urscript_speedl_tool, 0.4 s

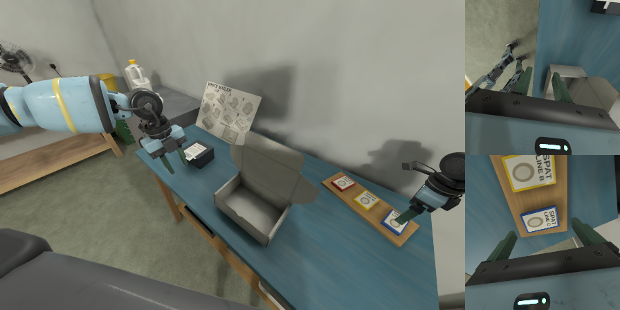R 585 479 267, 0 100 -1, 85 0 53, 110. L -179 361 362, 18 98 -7, 72 -8 69, 40. Base. Camera 563, 0 66 75, 100 0 0

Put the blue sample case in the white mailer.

speedl(in_tool([-0.008, -0.009, 0.124, 0.00, -0.01, -0.06]), a=5) # right
rq_move(0) # right
speedl(in_tool([0.000, 0.000, 0.000, 0.00, 0.00, 0.00]), a=5) # left
rq_move(162) # left
set_base([0.000, 0.000, 0.000])
